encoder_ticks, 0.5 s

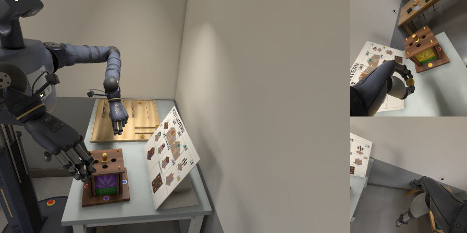R joints 95 95 -63 126 82 -90 45, 400 -420 418, 0 0 -100, 97 -26 0, 96, tips 15 -12 123, 21 106 124, 4 106 125, -13 107 122, -28 104 102. L joints 80 53 -100 132 56 -48 29, 390 85 174, -1 1 -100, -52 86 2, 18, tips 15 -31 124, 24 -64 125, 6 -63 125, -10 -42 56, -22 -41 51. Torso joints 766. Base. Camera 614 -836 817, 5 87 -50, 99 1 11
3125,3129,1331,3487,2980,1028,2556,96,15,-12,123,21,106,124,4,106,125,-13,107,122,-28,104,102,2960,2650,910,3545,2691,1502,2382,18,15,-31,124,24,-64,125,6,-63,125,-10,-42,56,-22,-41,51,766,0,0,2048

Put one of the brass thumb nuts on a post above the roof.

3125,3130,1332,3487,2981,1028,2555,96,15,-12,123,21,106,124,4,106,125,-13,107,122,-28,104,102,2911,2337,984,3593,2496,1129,2878,3,16,-46,120,23,-56,123,6,-57,123,-10,-42,56,-21,-41,51,765,0,0,2048
